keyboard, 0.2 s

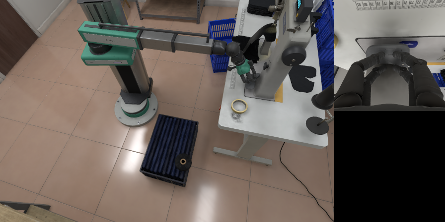R 393 924 712, 55 81 -18, 29 1 96, 16, tips 18 -17 147, 18 15 146, -18 15 147, -18 -14 147. Camera 1745, -10 86 49, 99 12 0

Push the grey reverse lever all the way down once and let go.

> d2 r5 s1 k1 l2 z38 thumb 0 -20 -2 index 0 21 -1 middle 0 16 0 ring 0 -16 0
